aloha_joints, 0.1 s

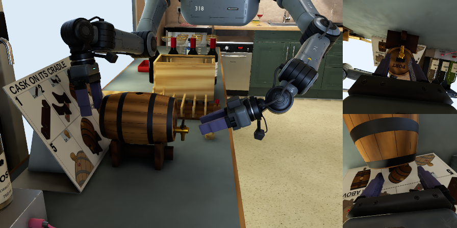R joints 47 0 7 62 22 -104 56, 675 -282 153, 11 17 -98, 98 12 14, 92. L joints 59 23 -68 51 -49 35 26, 625 31 111, 9 -92 -39, 100 10 0, 50. Torso joints 491. Base. Camera 1455 124 464, -91 -21 -36, -22 97 0
[1.023, 0.403, -1.183, 0.885, -0.862, 0.610, 0.462, 0.53, 0.822, 0.001, 0.131, 1.081, 0.377, -1.818, 0.984, 0.98, 0.491, 0.000, 0.000, 0.000]

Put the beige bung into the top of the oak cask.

[0.978, 0.483, -1.143, 1.049, -0.878, 0.500, 0.503, 0.53, 0.861, 0.011, 0.091, 1.095, 0.360, -1.774, 0.974, 0.98, 0.491, 0.000, 0.000, 0.000]
